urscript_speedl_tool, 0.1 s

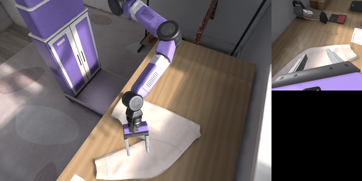R 11 850 241, 10 81 -58, -99 0 -16, 80. Camera 1016, 0 82 57, 100 0 0

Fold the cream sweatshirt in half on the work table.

halt
